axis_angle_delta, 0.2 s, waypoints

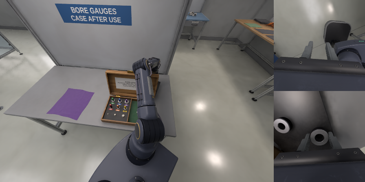R 346 -710 76, 0 0 -100, -4 -100 0, 51. L 241 362 353, 0 0 -100, -1 -100 0, 36. Base. Head -51 51. Camera 20 -61 789, 39 -48 -78, -78 -63 0

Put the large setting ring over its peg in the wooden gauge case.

right position: -8.0 -0.7 3.3; rotation: -0.53 -0.07 -0.85 0.7; gripper: 4.1
left position: 0.0 0.0 0.0; rotation: -0.21 0.02 0.98 0.3
base: 0.0 0.0 0.0
head: 0.6 -0.1
